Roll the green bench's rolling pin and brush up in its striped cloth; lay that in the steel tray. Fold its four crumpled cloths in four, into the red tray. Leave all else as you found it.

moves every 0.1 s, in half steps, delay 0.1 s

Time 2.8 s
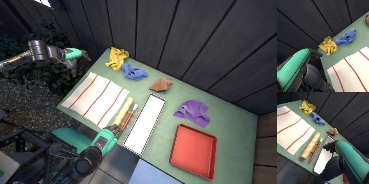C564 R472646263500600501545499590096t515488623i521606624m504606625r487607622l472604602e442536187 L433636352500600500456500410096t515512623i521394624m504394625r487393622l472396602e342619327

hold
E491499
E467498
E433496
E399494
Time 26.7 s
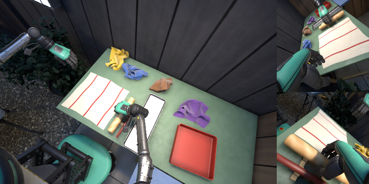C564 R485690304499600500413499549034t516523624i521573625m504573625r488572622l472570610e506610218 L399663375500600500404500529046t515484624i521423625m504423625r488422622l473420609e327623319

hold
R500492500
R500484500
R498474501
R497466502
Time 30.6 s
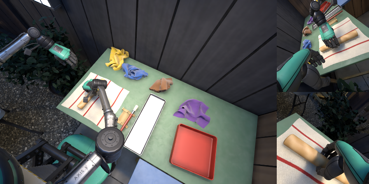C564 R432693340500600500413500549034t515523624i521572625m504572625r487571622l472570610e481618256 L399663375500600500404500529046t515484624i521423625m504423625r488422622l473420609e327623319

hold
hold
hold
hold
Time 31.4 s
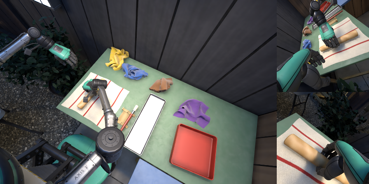C564 R432692340500600500413500549035t516522624i521573626m504573625r488572622l472570610e481617256 L399664375500600500404500529046t515484624i521423625m504423625r488422622l473420609e327623319

Rt500499500i500502500m500503500r500503500l500503500
Rt500498500i500502500m500503500r500503500l500504500
Rt500494500i500505500m500505500r500506500l500509500
Ri500504500m500503500l500509500
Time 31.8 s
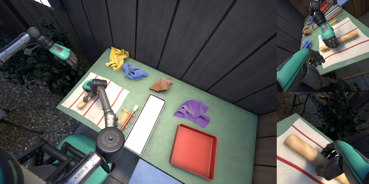C564 R432692340500600500413500549040t515521624i521575626m504576625r488574622l472573610e481617256 L399663375500600500404500529046t515484624i521423625m504423625r488422622l473420609e327623319

Rm500502500r500504500
Rt500498500
hold
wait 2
R499492498
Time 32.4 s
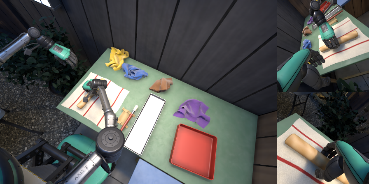C564 R432692340500600500413500549049t515515624i521579626m504579625r487580622l472582610e481617256 L399664375500600500404500529046t515484624i521423625m504423625r488422622l473420609e327623319

R499484498
R500472500
R500464500
R500460500
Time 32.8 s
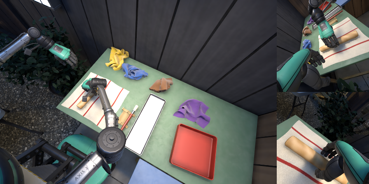C564 R432689340500600500413500549049t515515624i521579626m504579625r487580622l472582610e482616256 L399664375500600500404500529046t515484624i521423625m504423625r488422622l473420609e327623319

R502462499
R508464494
R520468487
R544474468
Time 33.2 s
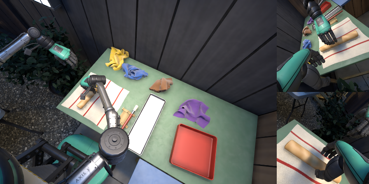C564 R433681339500600500413500549049t515515624i521579626m504579625r487580622l472582610e485612255 L399664375500600500404500529046t515484624i521423625m504423625r488422622l473420609e327623319

R566478451
R579484439
R583490437
R585496437
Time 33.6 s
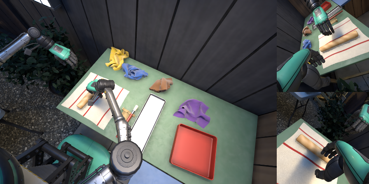C564 R445677331500600501413500549049t515515624i521579626m504579625r487580622l472582610e495609245 L399664375500600500404500529046t515484624i521423625m504423625r488422622l473420609e327623319

R587500439
R588502438
R590504437
R593504437
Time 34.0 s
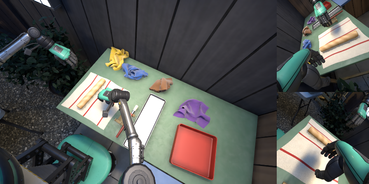C564 R465677316500600501413500549049t515515624i521579626m504579625r487580622l472582610e503608229 L399664375500600500404500529046t515484624i521423625m504423625r488422622l473420609e327623319

R589506439
R583508444
R574508449
R562510456
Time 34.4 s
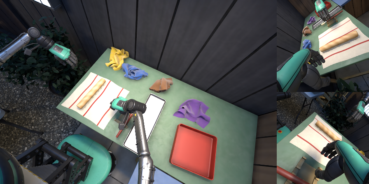C564 R483678304500600501413500549049t515515624i521579626m504579625r487580622l472582610e507606216 L399663375500600500404500529046t515484624i521423625m504423625r488422622l473420609e327623319

R551514465
R538522474
R528528481
R517526489
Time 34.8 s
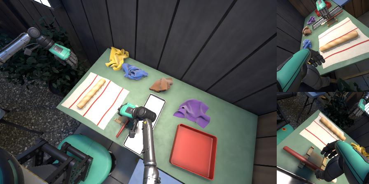C564 R493682297500600501413500549049t515515624i521579626m504579625r487580622l472582610e508605210 L399663375500600500404500529046t515484624i521423625m504423625r488422622l473420609e327623319

R509520492
R504510495
R502502499499500498500
R500500500
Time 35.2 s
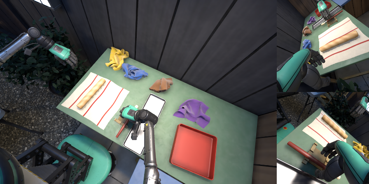C564 R495685295500600500413500549049t515515624i521579626m504579625r487580622l472582610e508607209 L399664375500600500404500529046t515484624i521423625m504423625r488422622l473420609e327623319

hold
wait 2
R499502498t500505500i500494500m500495500r500494500l500496500
R499504498i500490500m500490500r500490500l500490500
R498510497t500505500i500494500m500495500r500495500
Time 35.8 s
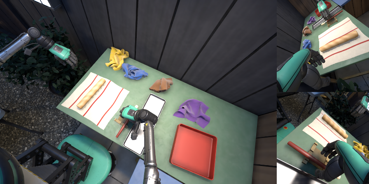C564 R495685295500600500413500549049t515515624i521579626m504579625r487580622l472582610e508607210 L399663375500600500404500529046t515484624i521423625m504423625r488422622l473420609e327623319

R498514497t500504500i500495500m500495500r500495500l500497500
R497516495500502500500l500498500
R497518495t500503500
R498518497t499500500i500499500
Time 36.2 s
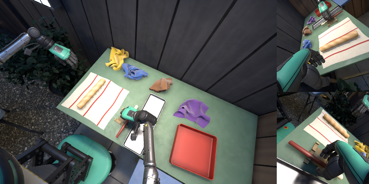C564 R494688295500600500413500549035t515521624i521570626m504571625r487571622l472573610e507608210 L399663375500600500404500529046t515484624i521423625m504423625r488422622l473420609e327623319

R498516497t500505499i500497499m500498499
R498510497t500502500i500500499m499500500
R498508497501502502500t500502500i500499500m500499500
Rt500505499i500498500m500499500
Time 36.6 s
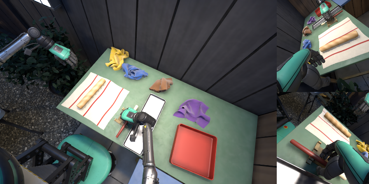C564 R494691294500600500413500550028t515525624i521567625m504568625r488570622l472571610e507609210 L399664375500600500404500529046t515484624i521423625m504423625r488422622l473420609e327623319

R502500499500500500500t500509498i500495499m500497499
Rt500499500i500502500m500501500
hold
Rt500497502i500500501m500499501r500497500l500497500
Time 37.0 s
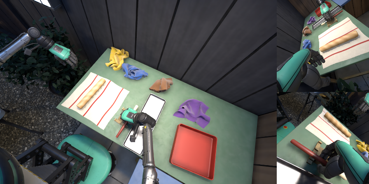C564 R493692294500600500414500550021t515530623i521565624m504567624r487570622l472571610e507609209 L399663375500600500404500529046t515484624i521423625m504423625r488422622l473420609e327623319

Rt500502501i500496501m500496501r500494500l500495500
Ri500495500m500495500l500494500
Rt500505500i500494500m500494500r500494500l500494500
Rt500505500i500494500m500494500r500494500l500494500
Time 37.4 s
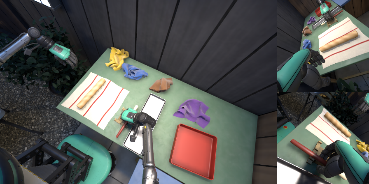C564 R494692294500600500414500550021t515528624i521564626m504565626r487565622l472567610e507609209 L399663375500600500404500529046t515484624i521423625m504423625r488422622l473420609e327623319

Ri500494500m500495500r500494500l501494500
R500500500t500505500i500493500m500494500r500494500l501493500
Rt500500499i500498499m500494499l500494499
Rt500505498i500497498m500499499r500498499l500495499
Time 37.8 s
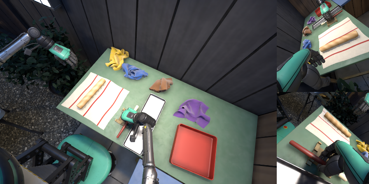C564 R493692294500600500414500550013t515531625i521559626m504559626r487558622l473559610e507609209 L399663375500600500404500529046t515484624i521423625m504423625r488422622l473420609e327623319

Rt500511497i500496498r500498499
Rt501516496i500494498m500500499l500499500
Rt500514496m500498499
Ri499492498
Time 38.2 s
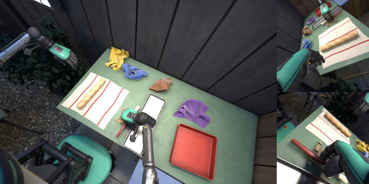C564 R494692294500600500414500550011t516532624i521558626m504558625r487557622l472554609e507609210 L399663375500600500404500529046t515484624i521423625m504423625r488422622l473420609e327623319

Rt500512497
hold
hold
hold
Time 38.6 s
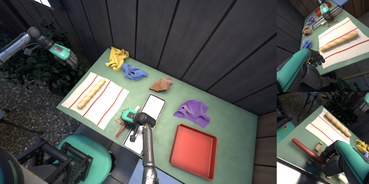C564 R493692294500600500414500550011t516533625i521558626m504558625r487557622l472554609e507609209 L399663375500600500404500529046t515484624i521423625m504423625r488422622l473420609e327623319

R500492500
R500486500
R498476501
R496470501
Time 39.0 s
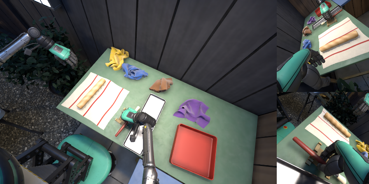C564 R494691294500600500414500550010t516533625i521558626m504558625r487557622l472554609e507608209 L399664375500600500404500529046t515484624i521423625m504423625r488422622l473420609e327623319

R492462503
R487460509
R470458520e504482509
R449460532
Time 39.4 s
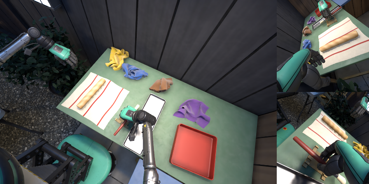C564 R492683295500600500414500550010t516533625i521558626m504558625r487557622l472554609e508606208 L399663375500600500404500529046t515484624i521423625m504423625r488422622l473420609e327623319

R435466544
R429476548
R427486549t499511496i500492497r501498499
R427494549503500501500
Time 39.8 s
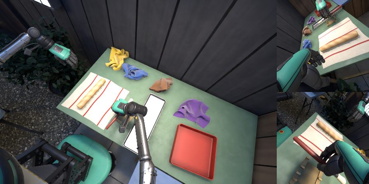C564 R480677303500600500414500550010t516533625i521558626m504558625r487557622l472554609e508604214 L399663375500600500404500529046t515484624i521423625m504423625r488422622l473420609e327623319

R423498554504502499500
R418500558
R413500561503500498500
R412500562503500498500
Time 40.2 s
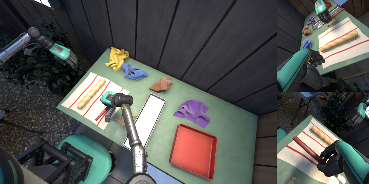C564 R464676314500600501414500551010t516533624i521558626m504558625r488557622l472554609e505607225 L399663375500600500404500529046t515484624i521423625m504423625r488422622l473420609e327623319

R411500565503502498500
R413500564504502499500t501505498m500498499
R415500560504500499500t501503499l500499500
R418500558504500499500e454500568
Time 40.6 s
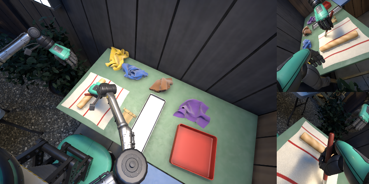C564 R446677328502600503414500552000t515542621i521552624m504556624r488555621l472554609e498609241 L399664375500600500404500529046t515484624i521423625m504423625r488422622l473420609e327623319

R423502554505500497500
R429504548
R436508541506502498500
R444516535508502497500
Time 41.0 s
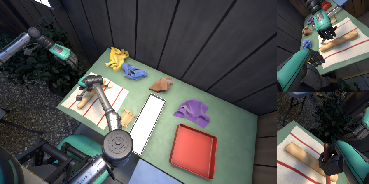C564 R432677338503600504414500551000t515541622i521552624m504555624r488555621l472553609e487610254 L399664375500600500404500529046t515484624i521423625m504423625r488422622l473420609e327623319

R453532527511502495500
R461542521511502495500t501503499
R476544511
R491538504503500498500
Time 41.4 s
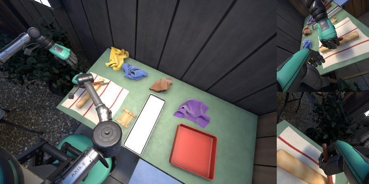C564 R420683346506599510415500553000t515541622i521552624m504555624r488555621l472553609e479612260 L399663375500600500404500529046t515484624i521423625m504423625r488422622l473420609e327623319

R502530499
R502524499
R503520498t501501500
R502514499t501502500
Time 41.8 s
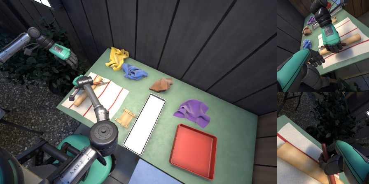C564 R419690347507599512415500553000t515543621i521553624m504555624r488555621l472553609e476616261 L399663375500600500404500529046t515484624i521423625m504423625r488422622l473420609e327623319

hold
Ri500497499m500499500
Rt501503499
hold
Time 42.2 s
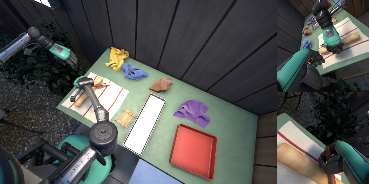C564 R419692347507599512415500553000t515542622i521553624m504555624r488555621l472553609e476616261 L399664375500600500404500529046t515484624i521423625m504423625r488422622l473420609e327623319

Rt501504499
R502504499
R502508499i499496499
R500510500m500499500
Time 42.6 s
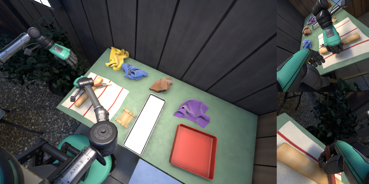C564 R420692347507599512415500553000t515543622i521553624m504554624r488555621l472553609e476617261 L399663375500600500404500529046t515484624i521423625m504423625r488422622l473420609e327623319

R500510500
R502498499
Rt501503499i500495498m500499500
hold
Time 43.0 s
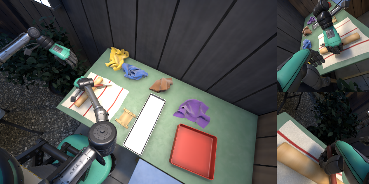C564 R419693347507599512415500553000t515543622i521553625m504553624r488555621l472553609e475617261 L398663375500600500404500529046t515484624i521423625m504423625r488422622l473420609e327623319

Rt501504499
hold
hold
R498494501
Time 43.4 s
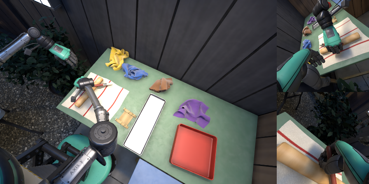C564 R420693347507599512415500553000t515543622i521552624m504553624r488555621l472553609e476617261 L399663375500600500404500529046t515484624i521423625m504423625r488422622l473420609e327623319

R498488501498500501500i500495499
R496478501
R496474501497500502500t501505498m500499500l500499500
R498470501495500503500i499495498l500497500
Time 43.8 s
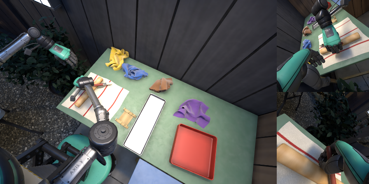C564 R419690347507599511415500553000t515543622i521552625m504553624r488555621l472553609e476616261 L399664375500600500404500529046t515484624i521423625m504423625r488422622l473420609e327623319

R499470503495500503500t501502500i499497499l500498500
R499474503495498503500t501500500m500500501l501501500
R500480500495498503500
R504486492495500503500
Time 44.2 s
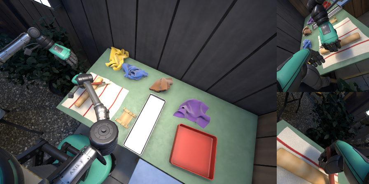C564 R419685347505600508415500552000t515542623i521552625m504552624r488555621l472551609e476614262 L399663375500600500404500529046t515484624i521423625m504423625r488422622l473420609e327623319

R513490484495500503500t501502500
R523494473493500504500
R530496463493500504500
R537498458492500503500t501503499i500497499m500499499
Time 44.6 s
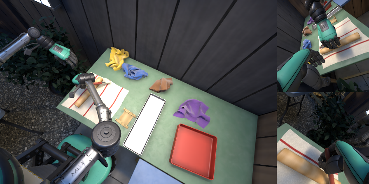C564 R421682344502600504415499552000t515541623i521552625m504552625r488555621l473553609e480613260 L398664375500600500404500529046t515484624i521423625m504423625r488422622l473420609e327623319

R537500458494500502500t501504499i500496499
R538500460497500502500
R538502460t501504499
R537504463t501505498i499495498m500499500
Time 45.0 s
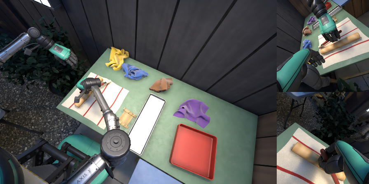C564 R428682336500600501415500552000t515542623i521552625m504551624r488555621l473553609e487613253 L399664375500600500404500529046t515484624i521423625m504423625r488422622l473420609e327623319

R534506465l500498500
R531508471t501506498l499500500
R526510478
R519512485i500495498l500499500
